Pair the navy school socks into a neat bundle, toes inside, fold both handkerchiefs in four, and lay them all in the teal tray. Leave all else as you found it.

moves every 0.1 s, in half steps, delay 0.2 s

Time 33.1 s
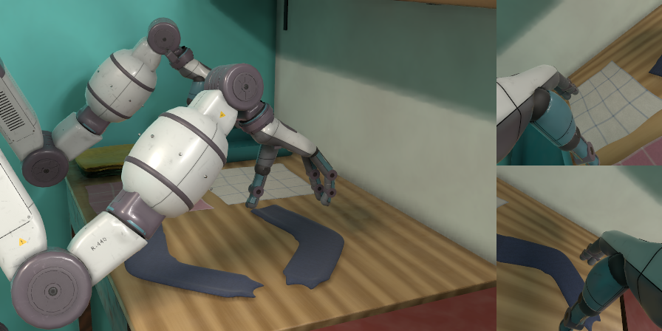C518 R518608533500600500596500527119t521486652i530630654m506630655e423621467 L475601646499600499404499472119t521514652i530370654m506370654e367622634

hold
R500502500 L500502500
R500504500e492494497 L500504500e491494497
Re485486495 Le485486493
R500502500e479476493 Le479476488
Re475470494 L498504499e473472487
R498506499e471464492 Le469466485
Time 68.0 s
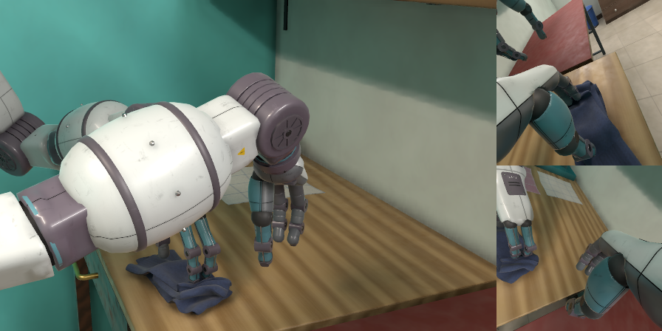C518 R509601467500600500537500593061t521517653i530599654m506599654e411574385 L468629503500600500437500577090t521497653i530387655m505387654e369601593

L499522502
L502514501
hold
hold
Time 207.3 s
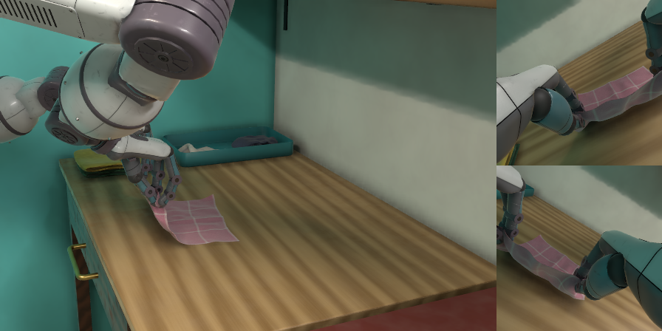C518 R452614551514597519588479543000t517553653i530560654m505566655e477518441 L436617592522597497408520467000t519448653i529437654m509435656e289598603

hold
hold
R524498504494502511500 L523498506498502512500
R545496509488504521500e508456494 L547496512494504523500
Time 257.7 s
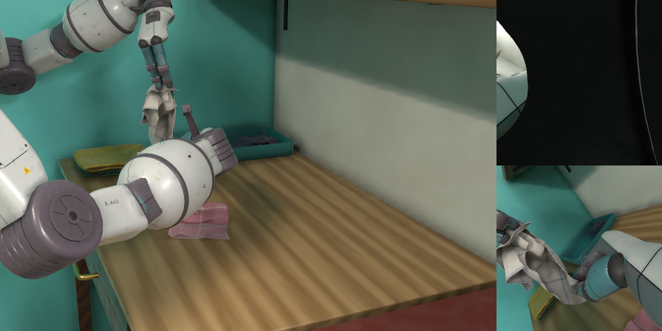C518 R455605606425534557560500580000t521548654i530561655m510560654e429591452 L448567610520598496498505600000t520454654i531438655m506441654e345566652

R539462452485512476500e547458436 L511496493492470499500
R535464453484510478500e544458439 L510496491492468499500
R536462457487510477500e538460445 L509496492489470501500
R535462459487510477500 L510496495489470501500
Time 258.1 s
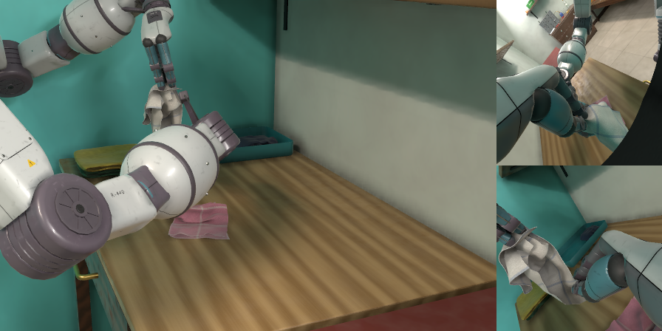C518 R460601600431544558564499577000t521548654i530561655m510560654e434587445 L450567609521598495486508599000t520454654i531438655m506441654e343567651

R532460460487510477500 L510494495490470499500
R531460460484510478500 L511494493492468499500
R527456463484510478500 L511492493492470499500
R527454465487510477500 L511490493492470499500
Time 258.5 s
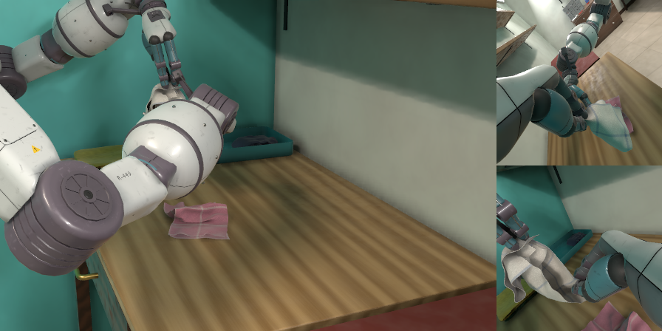C518 R468593591446562557569494572000t521548654i530561655m510560654e440579435 L452566607522597492463516592000t520454654i531438655m506441654e339570649

R524452466487510477500 L510488495490470499500
R521450469487510477500 L509486492489468501500
R520448471484510478500 L508484494490468499500
R518446472484510478500 L509484492492470499500e495518484
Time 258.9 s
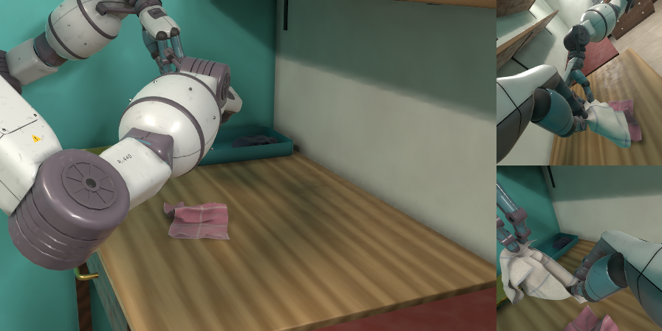C518 R474585583461574554574490567000t521548654i530561655m510560654e444574429 L454564606523597491444521580000t520454654i531438655m506441654e336573648

R517442476485510476500 L511482493492470499500
R512442477485510476500 L511480493491470501500
R512438479485512476500 L511478493492468499500
R509436480486512478500 L511478493490468499500
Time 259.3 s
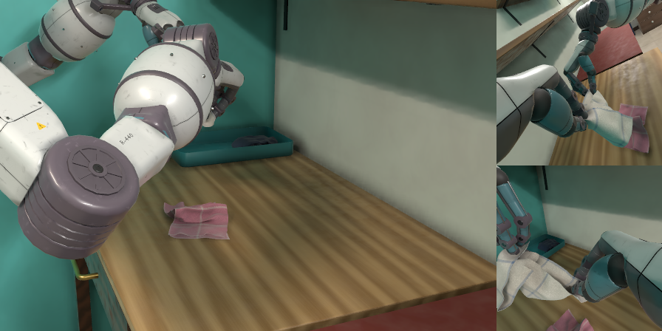C518 R478574578478584549576484563000t521549654i530561655m511561655e448569427 L456560605524596490428525565000t520454654i531438655m506440654e335576645

R506436481486510478500 L509476492490470499500
R506436483484510478500 L508474494491470501500
R505432485484510478500e538456519 L511472493492470499500
R505432487484510478500 L511474493492468499500
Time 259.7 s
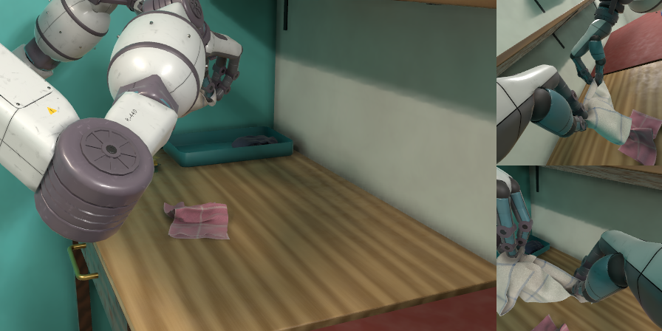C518 R481562573495591542578477558000t521548654i530561654m511561655e452564428 L458556603526596489416529547000t520454654i531439655m506440654e336578642

R505430487485510476500 L511474493492468499500
R502436488484510478500 L508474494491470501500
R501456492490506486500 L505482498494482500500
R501482496
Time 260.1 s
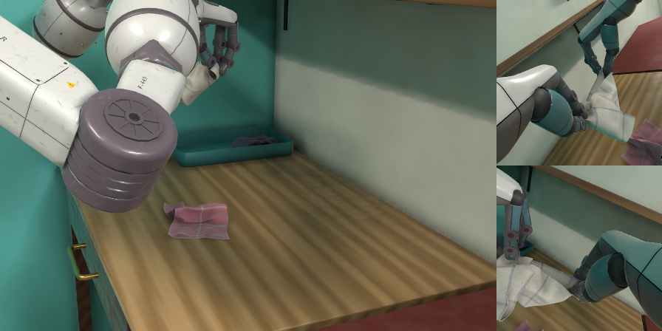C518 R482550570510594534578472555000t521548654i530561654m511561655e459556432 L461551602528595489409530529000t520454654i531439655m506440654e339580640

L500500500
hold
hold
R501500498500500500500
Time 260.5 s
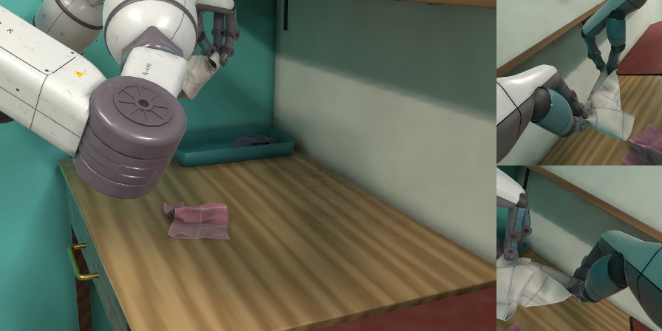C518 R483545569517594529578469554000t521548654i530561654m511561655e462553435 L461549601529595488407531520000t520454654i531439655m506440654e342581639

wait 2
L499500502t507460482i498524488m501511494
L499498504t505473489i498512494m500502497
Lt503498497i499491500m499486500
L499498504t502514499i500480501m498477500
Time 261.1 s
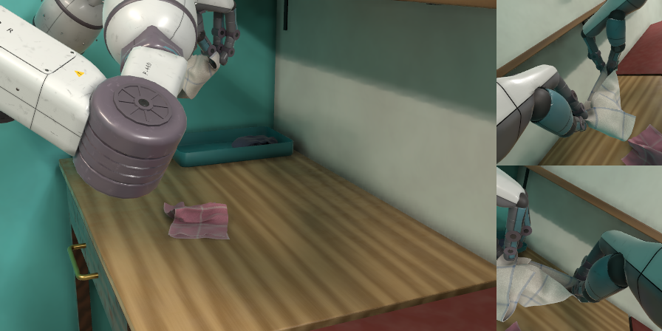C518 R483545569517594529578469554000t521548654i530561654m511561655e462553435 L461549601529595488407531520000t519454654i530439655m507440654e342581639

L499498504t503518500i501478500m499479500
L496496505t501516501
L484496522497504497500t500506500i500494499m500496500e477502500
L468498538493508496500e449506500
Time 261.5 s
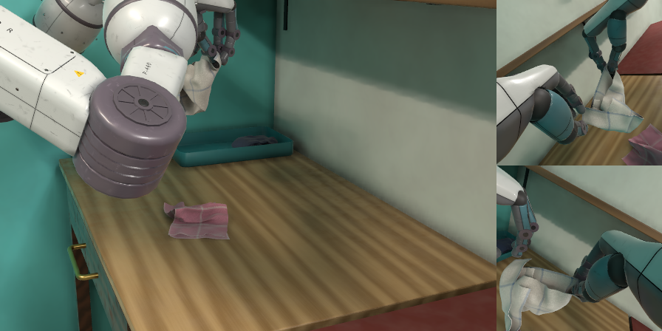C518 R483545569517594529578469554000t521548654i530561654m511561655e462553435 L461548602529595488407531520025t521464653i530420655m506418654e342581639

L455514544490512492500i500501500e427514492
L452530535490512492500e417520482
L452546524489512494500t500499500e415528469
L459544516491510495500e425524466
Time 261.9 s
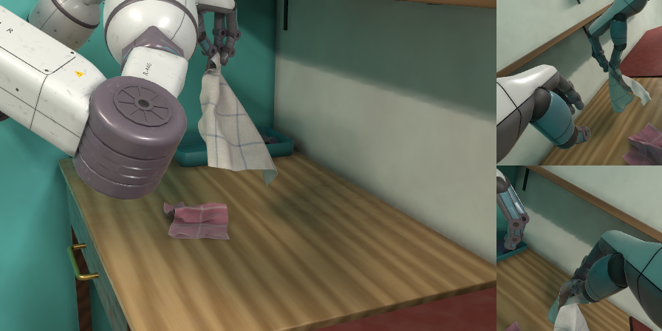C518 R483545569517594529578469554000t521548654i530561654m511561655e462553435 L456548608531593484409535523036t522470653i530414654m505414654e333582639

L474532508493506496500e451516475
Le480508491
hold
hold
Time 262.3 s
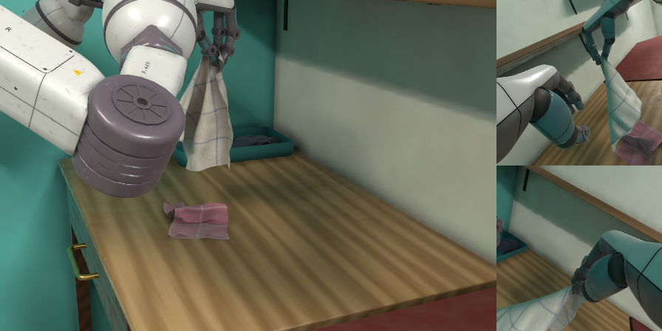C518 R483545569517594529578469554000t521548654i530561654m511561655e462553435 L448556611534591476413540527035t522469653i530415655m505414654e319586633

L500500500
hold
hold
L499502497
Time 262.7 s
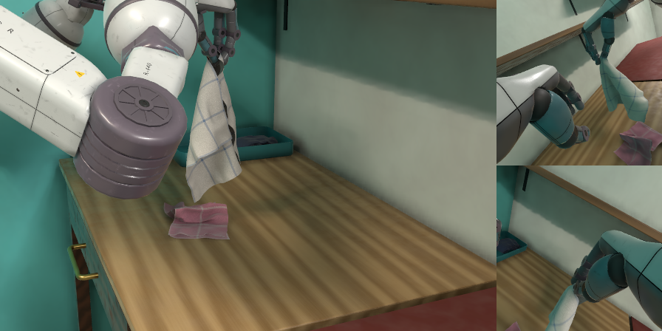C518 R483545569517594529578469554000t521548654i530561654m511561655e462553435 L448556611534591475413541527034t522469653i530415655m505414654e319586633

L499502497
hold
hold
hold
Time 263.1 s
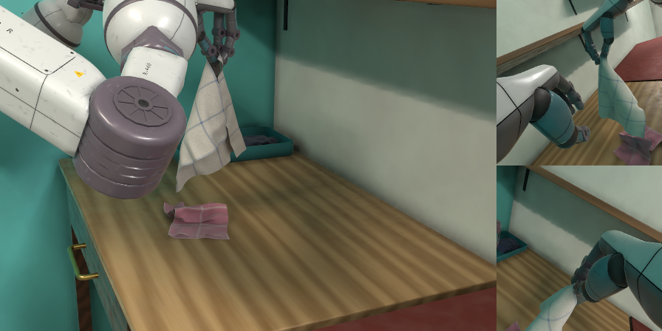C518 R483545569517594529578469554000t521548654i530561654m511561655e462553435 L448556611534591475413540527034t522469653i530415655m505414654e318587633

hold
hold
hold
hold
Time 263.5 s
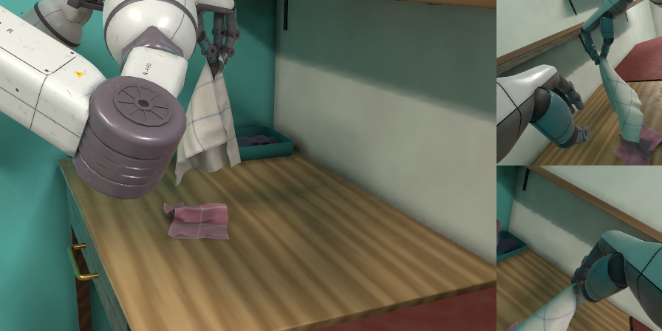C518 R483545569517594529578469554000t521548654i530561654m511561655e462553435 L448556611534591475413540527034t522469653i530415655m505414654e318587633

hold
hold
hold
hold
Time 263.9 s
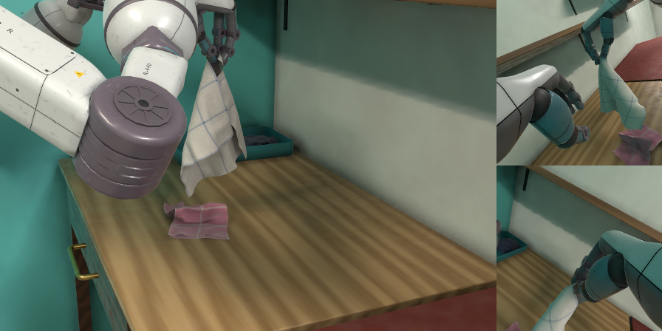C518 R483545569517594529578469554000t521548654i530561654m511561655e462553435 L448556611534591475413540527034t522469653i530415655m505414654e318587633

hold
hold
hold
hold
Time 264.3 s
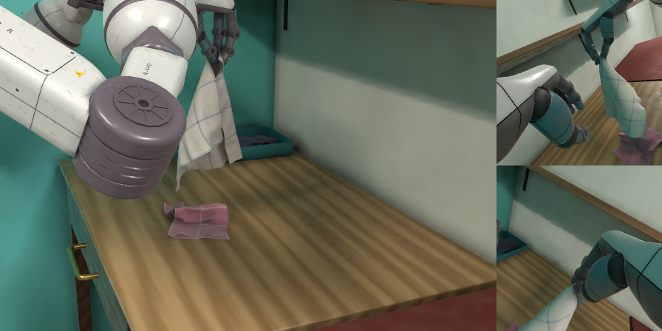C518 R483545569517594529578469554000t521548654i530561654m511561655e462553435 L448556611534591475413540527034t522469653i530415655m505414654e318587633

hold
hold
hold
hold
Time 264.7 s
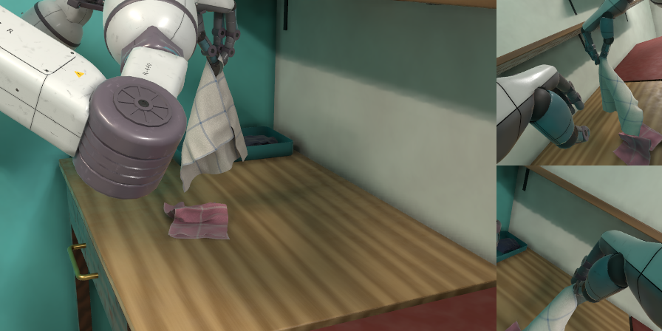C518 R483545569517594529578469554000t521548654i530561654m511561655e462553435 L448556611534591475413540527034t522469653i530415655m505414654e318587633

hold
hold
hold
hold
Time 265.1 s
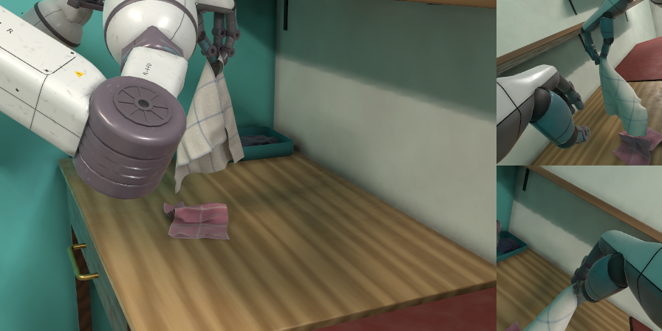C518 R483545569517594529578469554000t521548654i530561654m511561655e462553435 L448556611534591475413540527034t522469653i530415655m505414654e318587633

hold
hold
hold
hold
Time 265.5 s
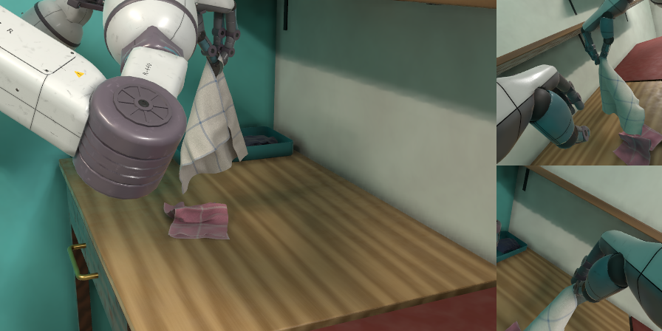C518 R483545569517594529578469554000t521548654i530561654m511561655e462553435 L448556611534591475413540527034t522469653i530415655m505414654e318587633

hold
hold
hold
hold
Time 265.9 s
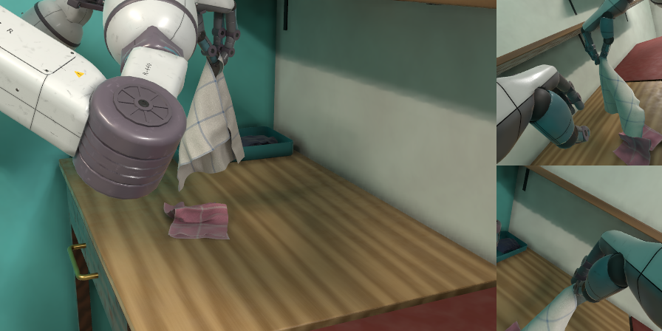C518 R483545569517594529578469554000t521548654i530561654m511561655e462553435 L448556611534591475413540527034t522469653i530415655m505414654e318587633

hold
hold
hold
hold
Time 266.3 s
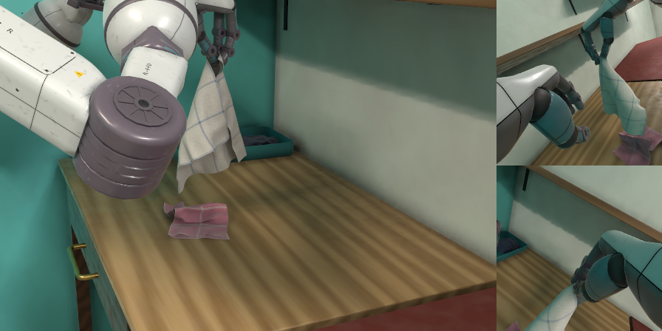C518 R483545569517594529578469554000t521548654i530561654m511561655e462553435 L448556611534591475413540527034t522469653i530415655m505414654e318587633

hold
hold
hold
hold
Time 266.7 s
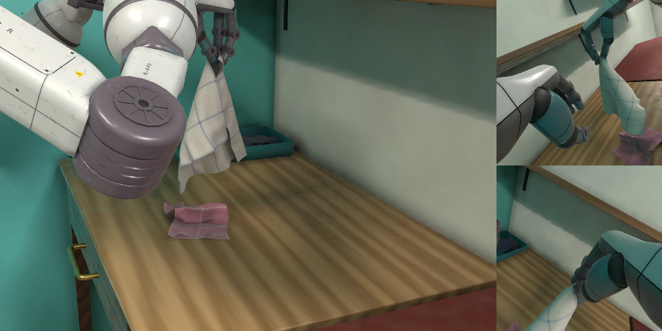C518 R483545569517594529578469554000t521548654i530561654m511561655e462553435 L448556611534591475413540527034t522469653i530415655m505414654e318587633

hold
hold
hold
hold
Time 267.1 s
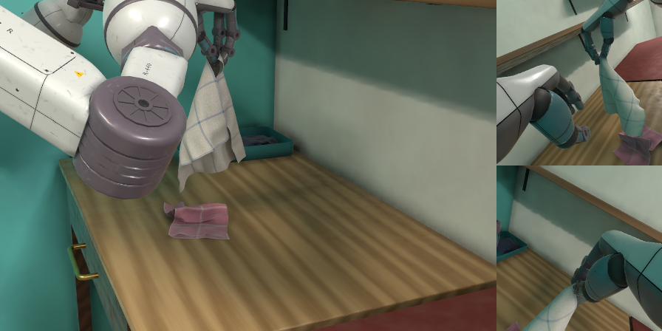C518 R483545569517594529578469554000t521548654i530561654m511561655e462553435 L448556611534591475413540527034t522469653i530415655m505414654e318587633

R506500489499484497500 L514512484490494505500t500503500i500497500m500498500
R510500478499468496500 L525526469478486507500t500506500i500494500m500494500
R515500469499460496500 L534536457471482509500t500509500i500491500m500491500
R513500467499458496500m496487493e492464423 L534534455471482509500t500510500i500490500m500490500
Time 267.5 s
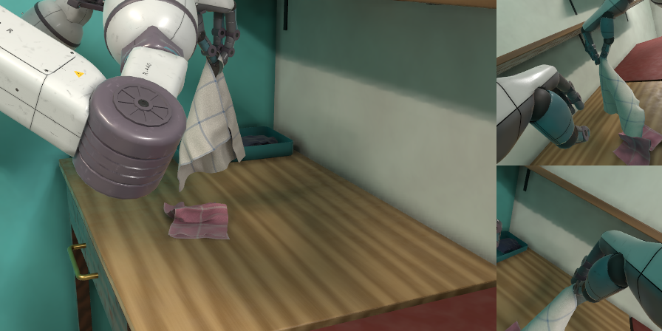C518 R483545569516594529576469557000t521548653i530561654m511561655e462553433 L448557610534590474412540525036t522470653i530414655m505414654e319587632

R513498468499456496500 L534534457471482509500e524538441
R513498473499456496500 L532534462471482509500e523538438
R512504472499456496500 L532540460471482509500e520540435
R514502471499458496500 L532534460474482508500e517536436
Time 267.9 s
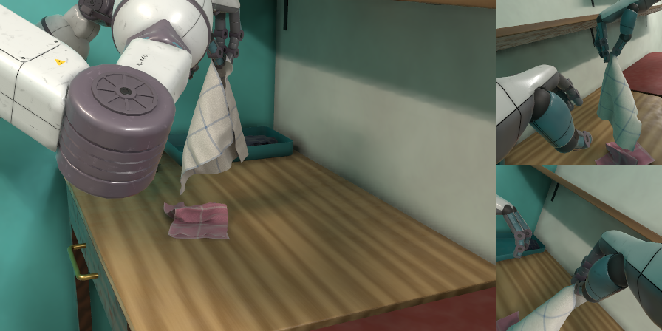C518 R485544563512594532556467576000t520549653i529561654m508561655e461546419 L455563601532586460407537506058t521480653i530403655m505403654e323594622

R515500469499458496500 L533534458473480510500
R514498471499458497500 L531534458473480510500
R513500473501458498500 L531538458471482509500
R513498473499456496500 L531538460472482507500
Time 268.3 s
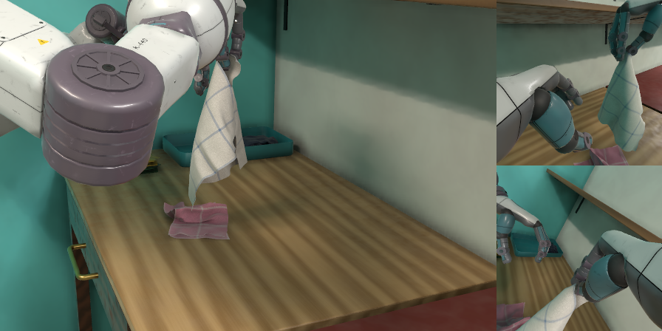C518 R487545558506594533530467589000t519549653i529560654m507561655e460539409 L461570592532579448405530488060t521482653i530402655m505402654e327602610

R513500473499456496500 L532538460473482510500
R512500472499456496500 L533536458473480510500
R511502474499458497500 L531536458473482510500e511520430
R511502474498458495500 L531538458471482509500e496510461
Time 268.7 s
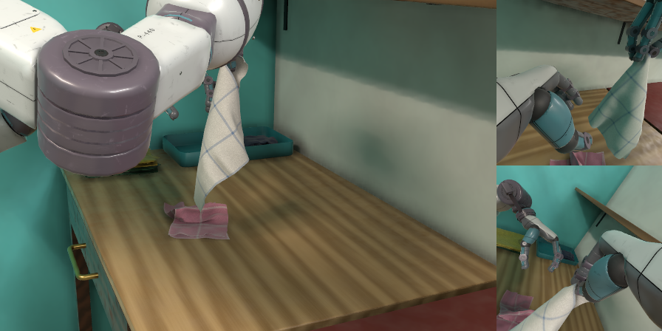C518 R489544552500594533502467594000t519549653i529560654m507561655e460536406 L468577584534570437406519471060t521482653i530402655m505402654e330607595

R513500475498458495500 L531534460471482509500e487502494
R512500477498458495500 L528534461474482508500e489502488
R507502485498472499500 L517524474484488505500e496506482
R503500492498488499500
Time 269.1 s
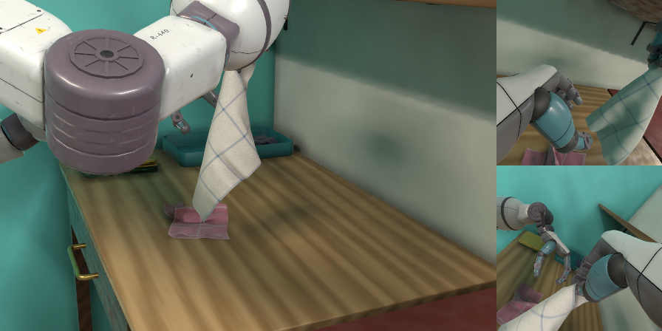C518 R491544546494595532474468591000t519549653i529560654m507561655e461536409 L475584574538559429410505457060t521482653i530402655m505402654e331609587

R501500496 L500500500500498500500
hold
hold
hold
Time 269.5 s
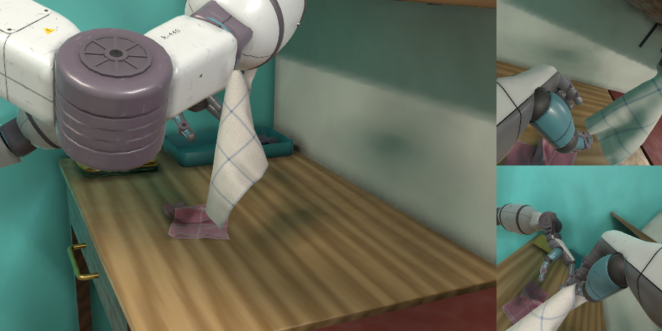C518 R492545544491595530463469587000t518549653i529560654m507561655e463536412 L477587571540555427412500452060t521482653i530402655m505402654e330610585

L502502501
R500502500 L504500501
hold
hold
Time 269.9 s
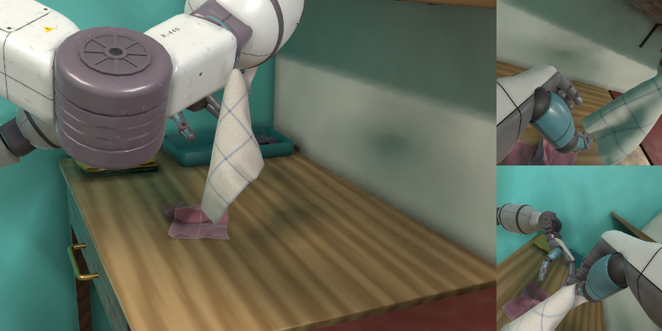C518 R492545544491595530463469588000t518549653i529560654m507561655e463536412 L477587571540555427412500452060t521482653i530402655m505402654e330610585

hold
hold
hold
hold
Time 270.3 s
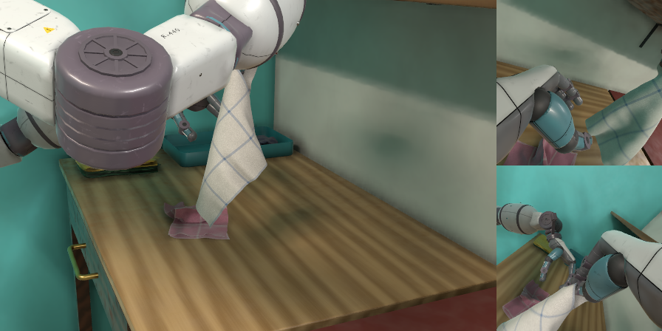C518 R492545544491595530463469588000t518549653i529560654m507561655e463536412 L477587571540555427412500452060t521482653i530402655m505402654e330610585

hold
hold
hold
hold
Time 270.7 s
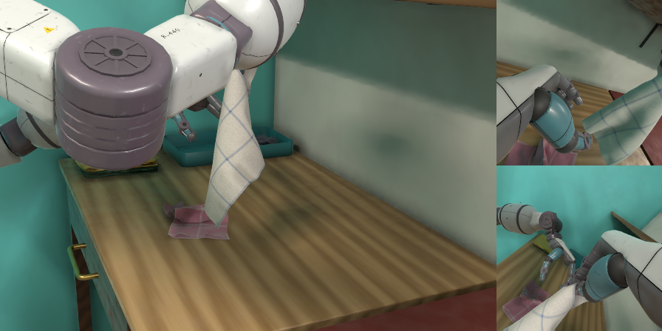C518 R492545544491595530463469588000t518549653i529560654m507561655e463536412 L477587571540555427412500452060t521482653i530402655m505402654e330610585

hold
hold
hold
hold
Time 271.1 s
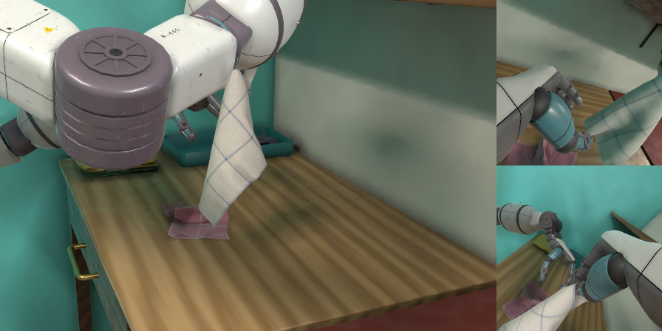C518 R492545544491595530463469588000t518549653i529560654m507561655e463536412 L477587571540555427412500452060t521482653i530402655m505402654e330610585

hold
hold
hold
hold
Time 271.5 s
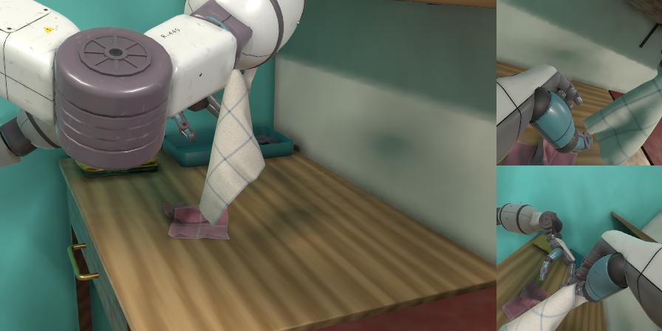C518 R492545544491595530463469588000t518549653i529560654m507561655e463536412 L477587571540555427412500452060t521482653i530402655m505402654e330610585

hold
hold
hold
hold
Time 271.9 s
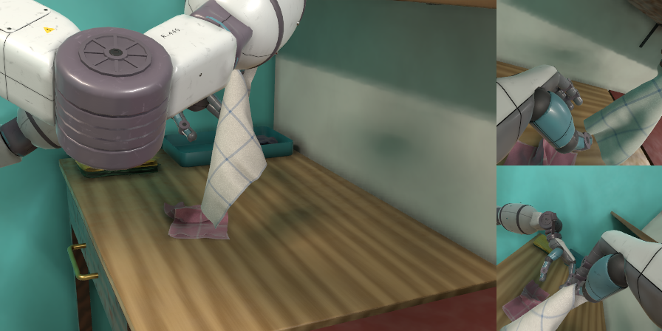C518 R492545544491595530463469588000t518549653i529560654m507561655e463536412 L477587571540555427412500452060t521482653i530402655m505402654e330610585

hold
hold
hold
hold
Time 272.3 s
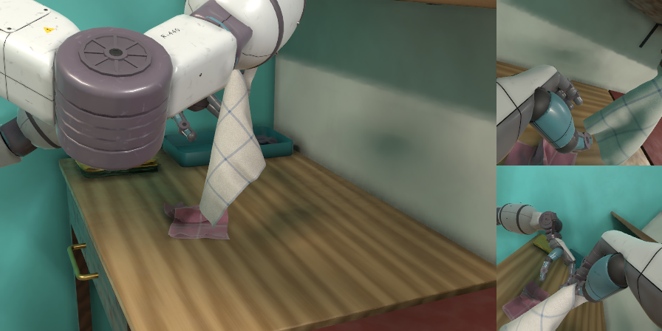C518 R492545544491595530463469588000t518549653i529560654m507561655e463536412 L477587571540555427412500452060t521482653i530402655m505402654e330610585

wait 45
L517510493496508499500t500497500i500503500m500502500
L534518486492514497500t500496500i500505500m500504500
L544524481491518497500m500504500
L542524476491518497500t500496500i500502500m501500500
L537524470491520497500t500489499i500506499m500502500
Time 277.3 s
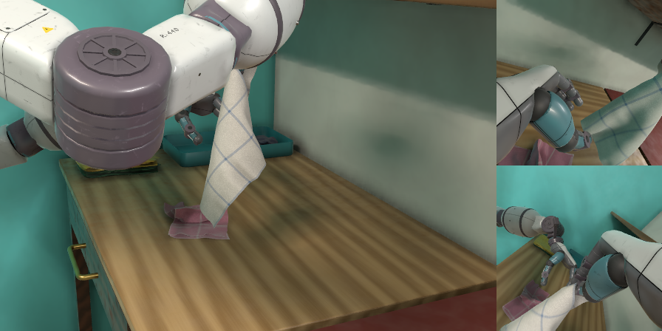C518 R492545544491595530463469588000t518549653i529560654m507561655e463536412 L481589569536552423410500457054t522479653i530405655m505404654e333610586

L532524467491518497500t500501500i500501500m500499500
L527524465491518497500t500503500i500499500m500502500
L520524465491516497500
L512514477493512496500
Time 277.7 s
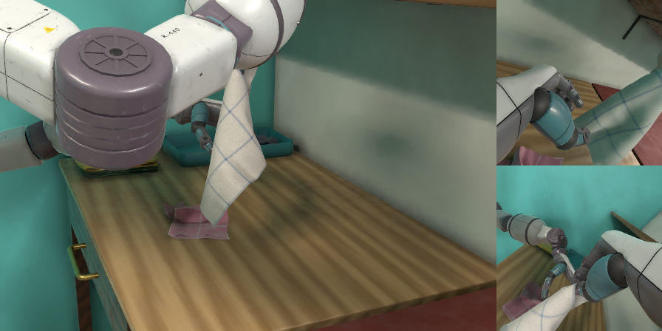C518 R492545545491595530463469588000t518549653i529560654m507561655e463536412 L488594563527546415405499470047t522474653i530409654m506405654e341608589

L504506489
L498500499500500500500
L498500499
hold
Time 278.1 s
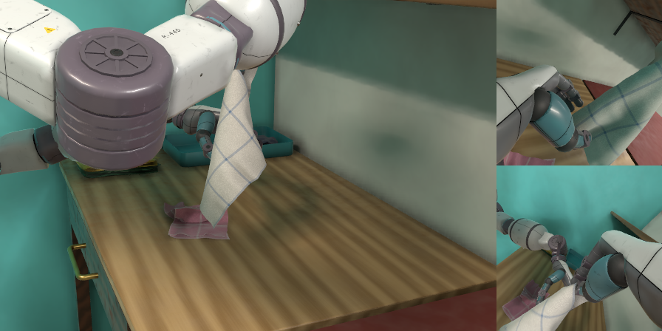C518 R492545544491595530463469588000t518549653i529560654m507561655e463536412 L490596559521543412403500476050t521477653i530407654m506407654e344608589

hold
hold
hold
hold
